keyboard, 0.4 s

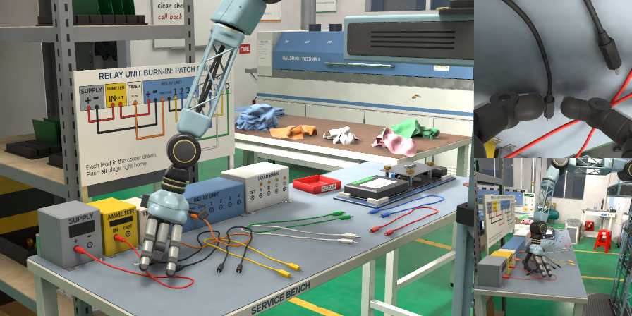R -211 557 1433, -28 94 -18, 18 -13 -97, 15, tips 0 -21 157, 30 124 158, 0 18 159, -30 123 158. Base. Camera 571, 0 21 98, 100 1 0

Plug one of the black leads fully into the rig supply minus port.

> f6 thumb 0 -1 2 index 0 2 -1 middle 0 4 3 ring 0 2 -2
